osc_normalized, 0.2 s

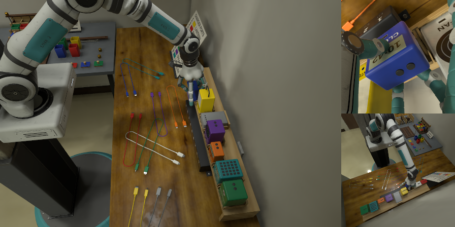R 678 164 156, 17 0 -99, 98 3 17, 45, tips 0 -32 146, 89 -29 145, 18 24 146, -18 23 146, -93 -30 144. Base. Camera 471 -574 906, 8 62 -78, 99 -12 1

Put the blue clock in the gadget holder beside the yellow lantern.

[0.036, -0.004, -0.001, 0.006, 0.004, -0.028, 0.62, 0.006, -0.001, -0.003, 0.000, 0.000, 0.000, 0.006, -0.007, -0.001, 0.000, 0.000, 0.000, 0.000, 0.000, 0.000, 0.000, 0.000, 0.000]
